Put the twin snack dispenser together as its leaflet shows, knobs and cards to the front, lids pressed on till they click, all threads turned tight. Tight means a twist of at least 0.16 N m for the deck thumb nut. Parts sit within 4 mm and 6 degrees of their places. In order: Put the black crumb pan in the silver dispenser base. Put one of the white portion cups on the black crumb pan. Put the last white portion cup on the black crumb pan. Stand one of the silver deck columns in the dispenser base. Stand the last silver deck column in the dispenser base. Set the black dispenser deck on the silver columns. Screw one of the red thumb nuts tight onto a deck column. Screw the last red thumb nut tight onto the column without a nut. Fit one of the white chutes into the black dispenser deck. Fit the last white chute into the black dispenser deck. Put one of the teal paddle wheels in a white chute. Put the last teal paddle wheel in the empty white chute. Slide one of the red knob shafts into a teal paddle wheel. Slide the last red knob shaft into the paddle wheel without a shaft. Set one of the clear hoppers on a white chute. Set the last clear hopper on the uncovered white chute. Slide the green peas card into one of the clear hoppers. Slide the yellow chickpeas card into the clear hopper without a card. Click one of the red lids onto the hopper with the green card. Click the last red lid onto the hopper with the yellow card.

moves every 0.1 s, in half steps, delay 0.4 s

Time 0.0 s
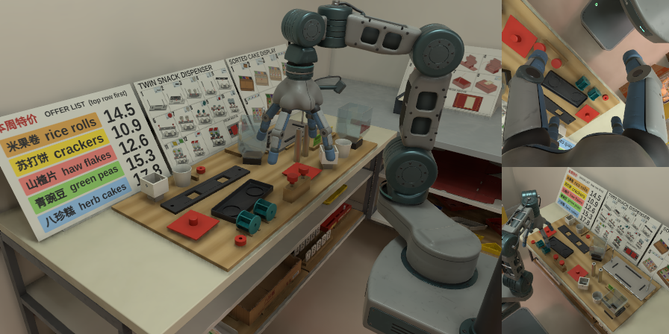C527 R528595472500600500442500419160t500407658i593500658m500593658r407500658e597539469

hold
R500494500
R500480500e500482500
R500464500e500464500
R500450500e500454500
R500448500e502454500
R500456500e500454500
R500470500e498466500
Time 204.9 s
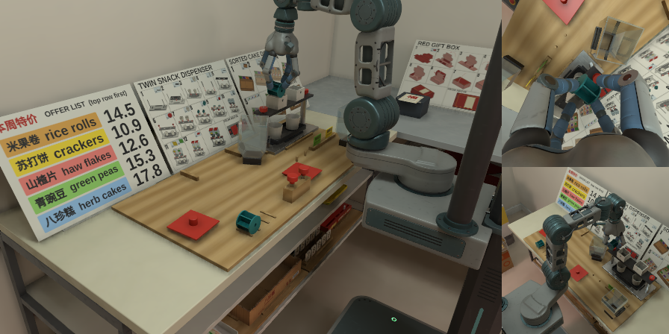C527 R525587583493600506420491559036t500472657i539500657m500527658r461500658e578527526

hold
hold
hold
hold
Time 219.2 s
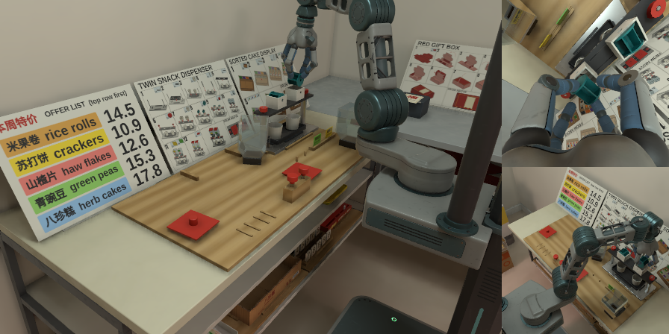C527 R544589618491599506420489559036t500473658i539500657m500528659r461500658e585531552

hold
R501502496503502505500
R503506495506502510500
R505506497
R502506500
R500508502
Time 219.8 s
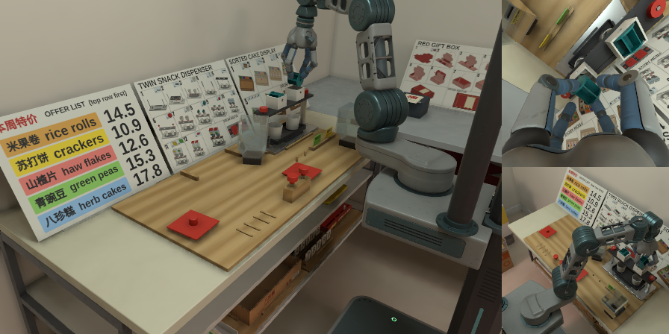C527 R544589618490599507420488559036t500473658i539500657m500528659r461500658e585530551

hold
R503502497502500500500
hold
R502502498
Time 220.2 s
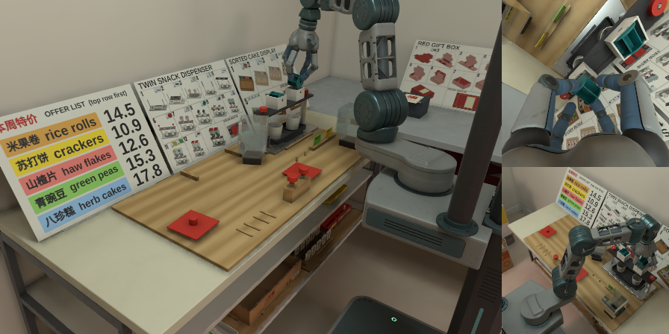C527 R544591617487599509421484559036t500473658i539500657m500528659r461500658e586529548

hold
R500502500498500500500
R498504500498500498500
R498508502497500495500
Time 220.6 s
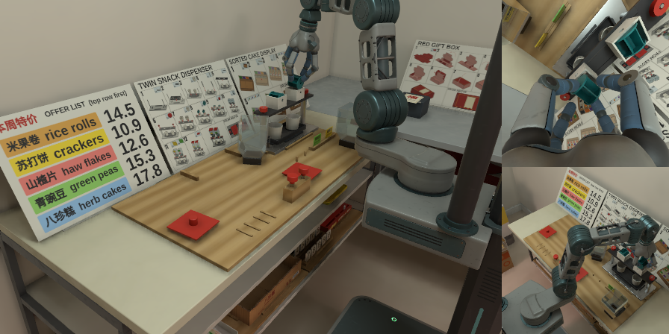C527 R545591617487599510421484559036t500473658i539500657m500528659r461500658e586529547

R496510501495500495500
R495510503495500495500
R495510503497500495500
R496512501497500495500
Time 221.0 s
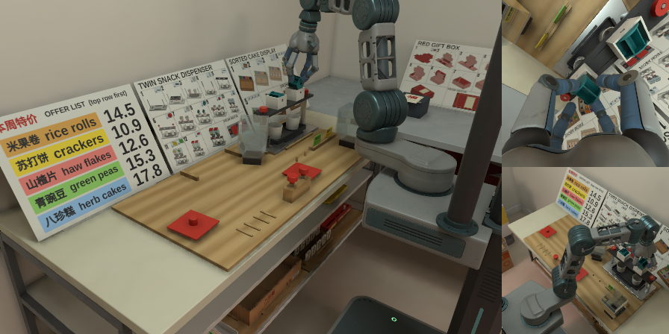C527 R545592617489599509421486560036t500473658i539500657m500528659r461500658e585529548

R498510502497500495500
R499510504497500495500
R500512502499500496500
R498512500498500498500
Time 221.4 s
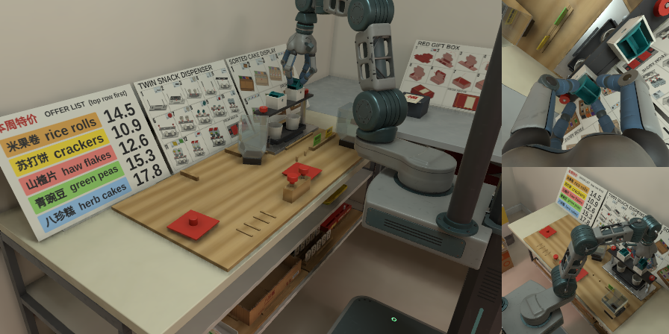C527 R544595617492600505420491560036t500473658i539500657m500528659r461500658e583531551

R498510500
R500510500
R500510500
R500508500
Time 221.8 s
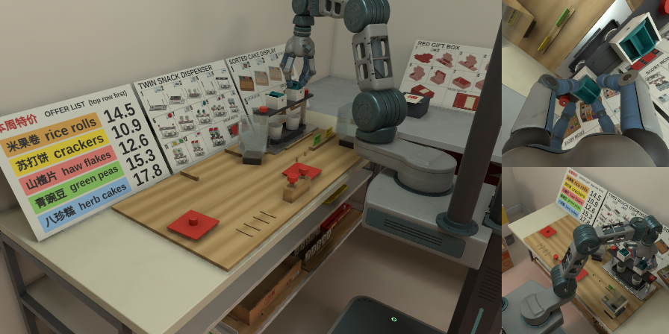C527 R543597618495600504420494560036t500473658i539500657m500528659r461500658e581532552

hold
R500504500t500501500m500498498
Rm500496497
R500500500m500495497
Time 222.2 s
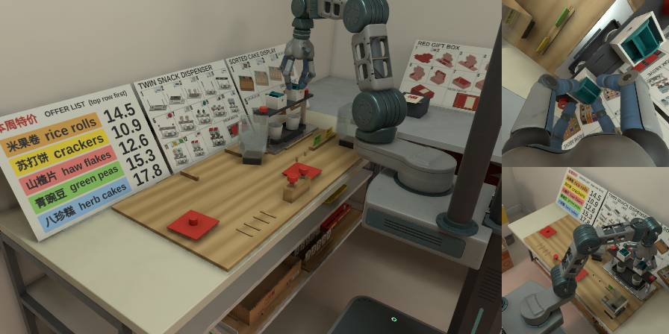C527 R543599618495600503420494560036t500473658i539500657m500528659r461500658e581532552

Rt500502500m500491496
Rm500489496
Rt500504499m500488496
Rt500505498m500489497
Rt500507497
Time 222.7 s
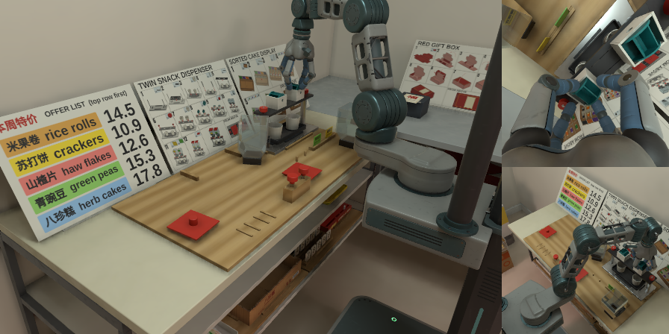C527 R544599618495600503420494560037t500473658i539500657m500529658r461500658e581532552

Rt500494498m500500498
Rt500490498m500506499
Rt500490498
Rt500490500m500508500
